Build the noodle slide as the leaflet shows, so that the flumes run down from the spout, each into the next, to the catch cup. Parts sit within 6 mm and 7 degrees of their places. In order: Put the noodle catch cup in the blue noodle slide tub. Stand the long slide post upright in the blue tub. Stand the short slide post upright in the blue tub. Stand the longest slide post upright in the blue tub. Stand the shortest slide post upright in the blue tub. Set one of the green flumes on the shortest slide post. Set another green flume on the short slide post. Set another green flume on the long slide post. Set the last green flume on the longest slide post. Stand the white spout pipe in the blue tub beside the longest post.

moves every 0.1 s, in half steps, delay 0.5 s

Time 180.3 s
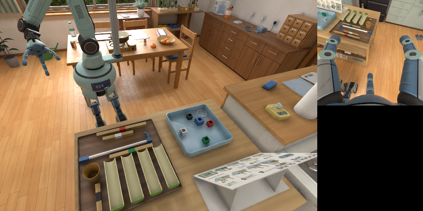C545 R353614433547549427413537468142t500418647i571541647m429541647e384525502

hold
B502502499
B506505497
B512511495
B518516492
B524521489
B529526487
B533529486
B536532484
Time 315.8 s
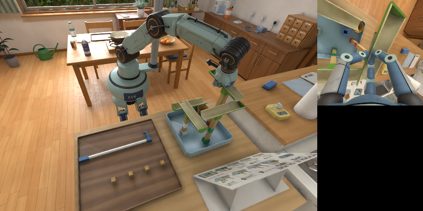C545 R583612402526587542592464517000t500490646i507503646m497505645e505557437

R500504500t500497500i502501500m497501500
Rt500495500i504502500m496502500
Rt500489500i509506500m489505500
Rm489504500
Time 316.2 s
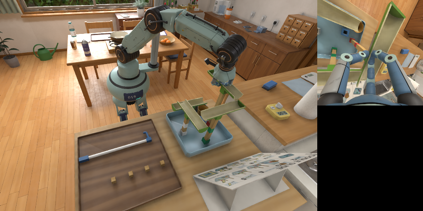C545 R582612404527587540591463518001t500489646i507504647m496505646e503554439

Rt500496501m491503501
Rm495501501
hold
R500498500t500501500m498500500
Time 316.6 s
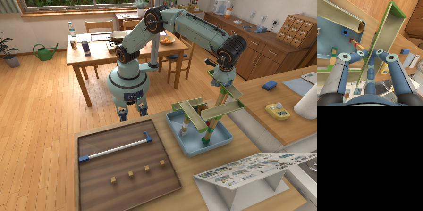C545 R582613404527587540591464518009t500485646i510505647m493507646e503554439

R496488495
R493476488t500496500i504502500m495502500
R490456480496502498500
R484442472492506496500
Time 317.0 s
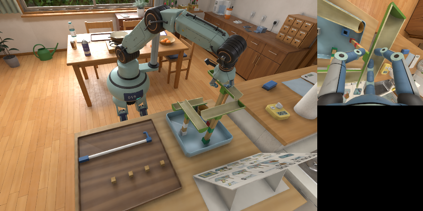C545 R582613404527587540591464518025t500479647i518510647m483511647e503554439

R459450466490520503500i502501500
R435474461490536513500
R420506465493542520500
R413534471494544525500
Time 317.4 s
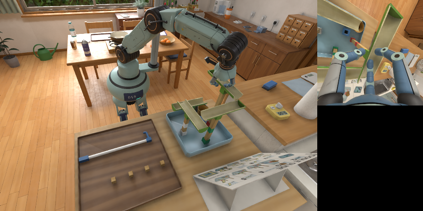C545 R581607402528588539591463518031t500476647i520512647m479512647e502554439

R412554477495544526500
R411562480495544529500
R409568479495544529500
R409572479493544528500
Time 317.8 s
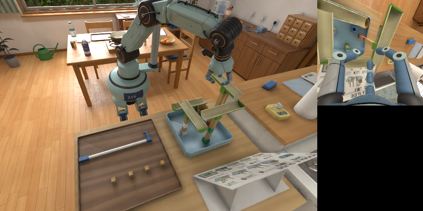C545 R571601395529591528595469502035t500475647i522513647m478513647e496548441

R407574480492542526500
R408576482491542527500
R408578482489540526500
R410580481488540524500
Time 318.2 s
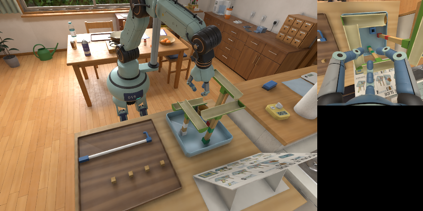C545 R548615389516597516594490466035t500475647i522513647m478513647e485540446

R410582481487540523500
R411584482486538521500
R414586480483536521500
R417588478481536517500
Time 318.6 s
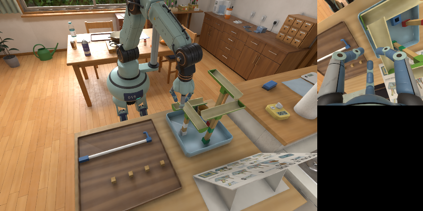C545 R527632384501600507579504438035t500475647i522513647m478513647e481538447

R425594474480536513500
R435594471476536508500
R455588467474532502500
R473574465476524495500
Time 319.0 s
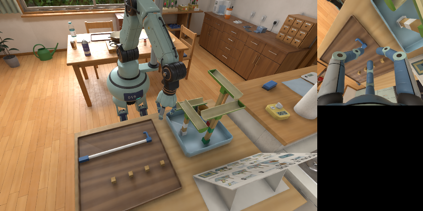C545 R507651380486599499556507418035t500475647i522513647m478513647e480540443

R491550472484516495500
R501524484490508497500
R504508492493502498500
hold
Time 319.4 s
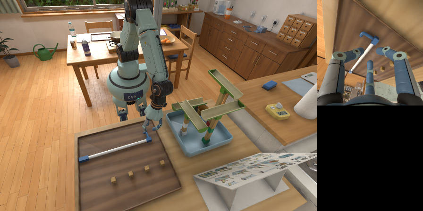C545 R493669374478597489535497406035t500475647i522513647m478513647e481544436

hold
R499522496500502500500
R498542491
R498544491
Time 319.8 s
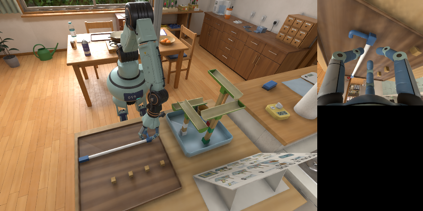C545 R492678369480596480524486404035t500475647i522513647m478513647e482549430

R496536495498500501500
R496530498
R498522497500500500500
R499512498
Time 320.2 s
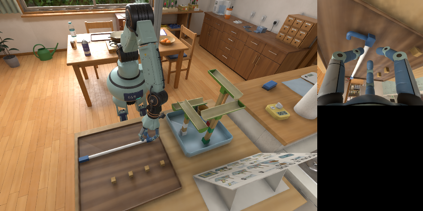C545 R491682368480596480524485404035t500475647i522513647m478513647e483552427

R499510498t500505500i496497500m504498500
hold
Ri497497500m505498500
Rt500503501i497497501m505497500
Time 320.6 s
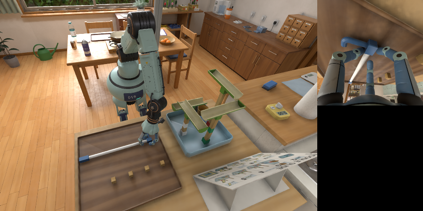C545 R491688367479596480524485404034t500476646i522513647m478513647e484556424

Rt500499500i501499500m501499499
Rt500504498i494495497m506496496
Rt500509496i488492493m512492493
Rt500512494i485490491m515490491
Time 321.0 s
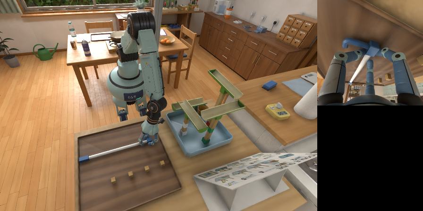C545 R491689367479596480524485404025t500481646i517511646m481511647e484557424

Rt500511495i487490492m511492494
R500506497i491489494m505492497
R499506498t500511496m501492499
R499508498i493488495m500492499
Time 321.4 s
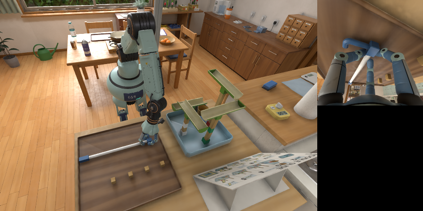C545 R491689367479596480524485404021t500482645i515510645m485510645e484557424

hold
Ri493486493m500491498
R503502500500500497500
R510490503500500493500t500511495i494486493m499491498
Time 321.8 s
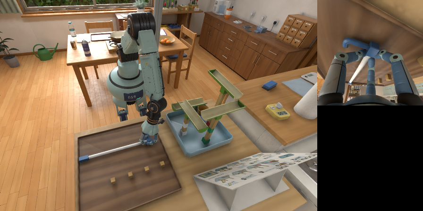C545 R491689367479596480524485404012t500483644i510510644m493508642e484557423

R518470494496504488500
R523450477490512480500t500511495i498489496m495494501
R520442464486518475500t500510495i501491498m493496502
R515440453485520474500t500511495
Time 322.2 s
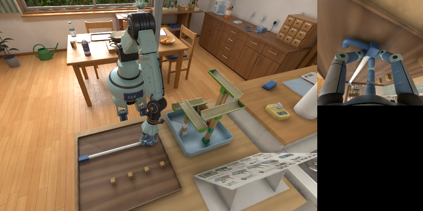C545 R491689367480596480524485404012t500482645i510509644m493508643e484557424

R510442447485522477500t500513494
R503444445483524478500t500514493
R497446447482524476500
R490444447480526477500
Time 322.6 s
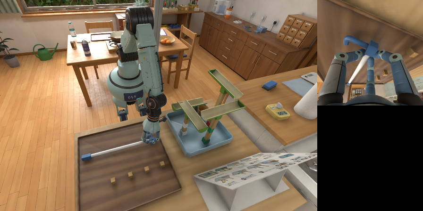C545 R495681364489597476516478404013t500481646i510508643m492506643e482553427

R486444448481526479500
R481444449481526479500
R484460462488520484500
R489482483494510492500
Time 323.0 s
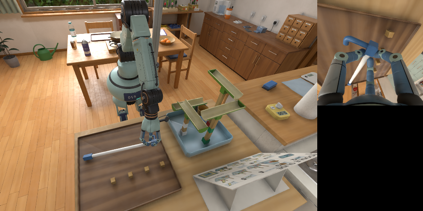C545 R497669352501594465495466406015t500481646i511508644m489507644e477548430

R498496497
R500500500
hold
R493488490496506495500
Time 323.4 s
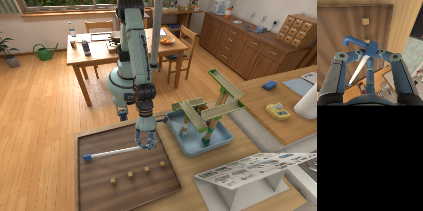C545 R493656340508587452469456416015t500481646i511508644m489507644e472544434

R481466472490516487500
R467452460484524482500
R460448458483528481500
R457446460483528481500
R455448464483528481500
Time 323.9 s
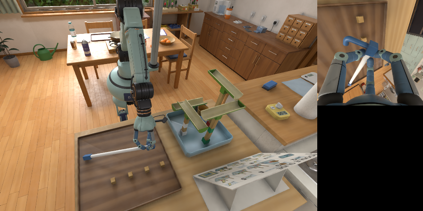C545 R493655339508586450467455417015t500481646i511508644m489507644e471543434

R449450466483528481500
R445450471483528481500
R442452476485528481500
R439454479485528481500
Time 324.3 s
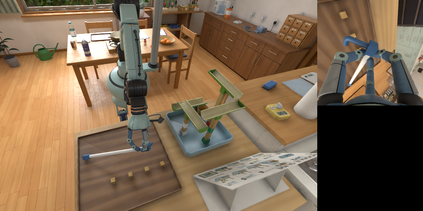C545 R485644331509579439447452430015t500481646i511508644m489507644e467541436

R437456483484528482500
R433460488484528482500
R431460492484530482500
R429462496484530482500
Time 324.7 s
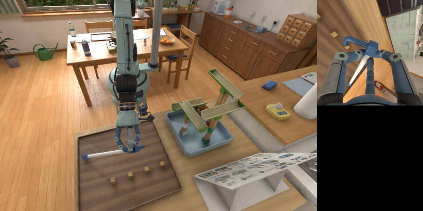C545 R474633324506570428427454449015t500481646i511508644m489507644e464538439

R428466502485530481500
R429470506485528481500
R429472509484528482500
R428476515485530484500
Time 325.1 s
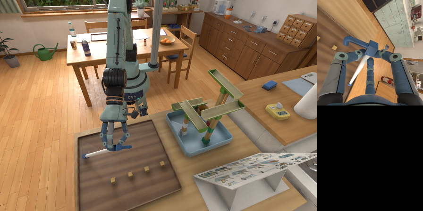C545 R462624321500561421414460468015t500481646i511508644m489507644e461537442

R429478519487530483500
R431480525485530481500m497494500
R432484529484530482500t500513494i500492498
R433488534484530482500t500514493i498491497m497493499
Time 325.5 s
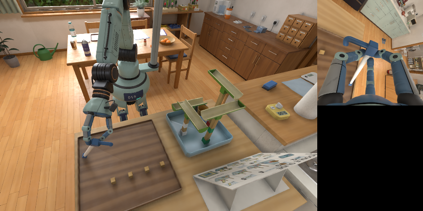C545 R446616321490553416405471493015t500481646i511508644m489507644e458534446

R438492537487530483500t500516492i497489496m499492498
R442496542487530483500t500517492i495488496m500491498
R455492537488524484500t500516492m499491498
R473480521493514490500
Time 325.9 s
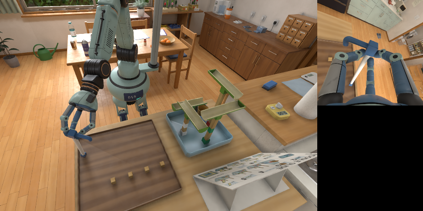C545 R429610326477544413403487520015t500481646i512508644m490507644e456532450

R490476507498506497500t500514494i498490497m497492499
R498486501t500511495i501492498m497495500
hold
Rt500513494
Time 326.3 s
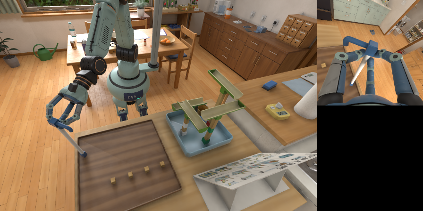C545 R415607334464538415409503541014t500481646i512507644m490507644e455530455

Rt500515492i499490497m498494499
R504492502498500501500t500517491i497488496m501492498
R509480506497500502500i496488495
R520464510494500505500t500516492i497487495
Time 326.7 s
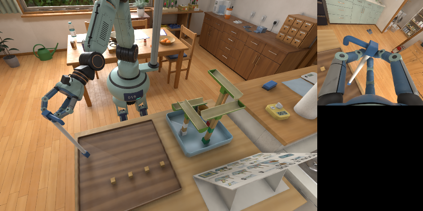C545 R413604336461538416411507544015t500480646i511508644m489506644e455529457

R531446514490500507500
R545432519489498508500i498487496m500491498
R557424522487496510500
R562422525486496508500
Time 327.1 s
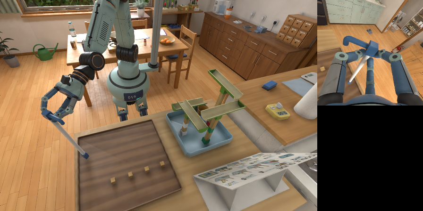C545 R413603336461537416411506544014t500481645i511508644m489507644e456529458

R567424525488494507500
R571428524488492504500
R572432525488492504500
R578434526490490503500
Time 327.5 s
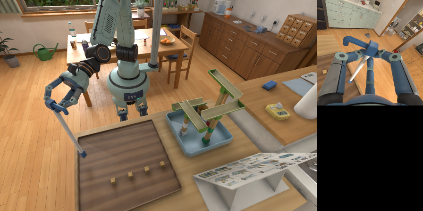C545 R421590340460528413410505543014t500481646i511508644m489506644e459526469

R579436525488490501500
R581438524489488498500
R582442525492486499500
R585446526492486499500
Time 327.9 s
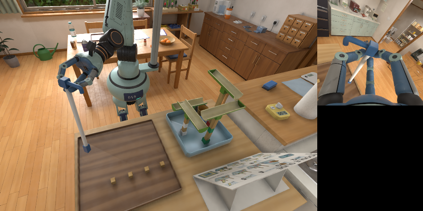C545 R434575344462519409408504539014t500481646i511508644m489506644e460524479

R588450526493486498500
R589452525495484496500
R591456526496482495500
R590460529496482495500
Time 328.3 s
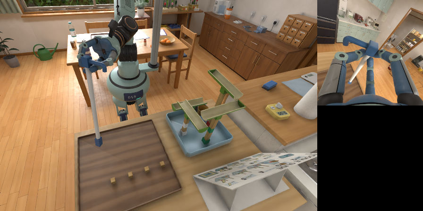C545 R454559351470510405405507531014t500481646i511508644m489506644e456524491

R593462530498482494500
R593464530499482496500
R594468531502480496500
R594472534502480496500
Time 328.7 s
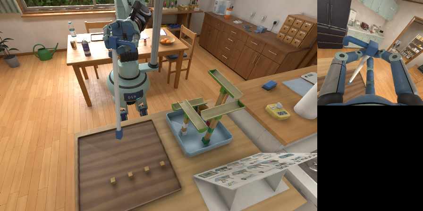C545 R474548356481507402402510520014t500481646i511508644m489506644e451524495

R595474536502480496500
R595476536503480498500
R595478536505480496500
R595482538506480498500
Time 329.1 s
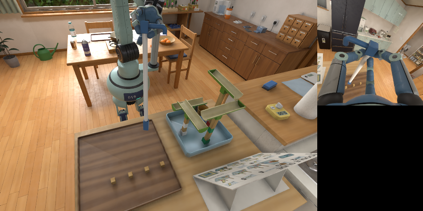C545 R495540363494506400401513507014t500481646i511508644m489506644e447524494

R594484541506480498500
R594486544507482500500
R591490544508482501500
R592492545507480502500
